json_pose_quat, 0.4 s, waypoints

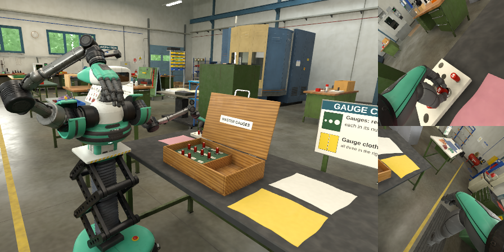R 470 -210 441, 0 0 -100, 100 0 0, 96, tips 15 -12 123, 21 106 124, 4 106 125, -13 107 122, -28 104 102. L 130 785 57, 1 0 -100, -48 -87 0, 9, tips 15 -31 124, 23 -54 125, 6 -58 125, -10 -40 58, -21 -39 53. Base. Camera 1242 -667 573, -64 73 -25, 75 66 3
{"right": {"position": [0.470, -0.210, 0.441], "rotation": [0.000, -0.707, -0.707, 0.000], "gripper": 0.096, "thumb": [0.015, -0.012, 0.123], "index": [0.021, 0.106, 0.124], "middle": [0.004, 0.106, 0.125], "ring": [-0.013, 0.107, 0.122], "little": [-0.028, 0.104, 0.102]}, "left": {"position": [0.130, 0.785, 0.057], "rotation": [0.001, 0.968, -0.250, 0.003], "gripper": 0.009, "thumb": [0.015, -0.031, 0.124], "index": [0.023, -0.054, 0.125], "middle": [0.006, -0.058, 0.125], "ring": [-0.010, -0.040, 0.058], "little": [-0.021, -0.039, 0.053]}, "base": [0.000, 0.000, 0.000]}

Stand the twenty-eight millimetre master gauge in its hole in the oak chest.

{"left": {"position": [0.131, 0.780, 0.106], "rotation": [0.000, 0.966, -0.259, 0.004], "gripper": 0.000, "thumb": [0.016, -0.045, 0.120], "index": [0.022, -0.049, 0.123], "middle": [0.006, -0.051, 0.122], "ring": [-0.011, -0.042, 0.056], "little": [-0.021, -0.041, 0.051]}}
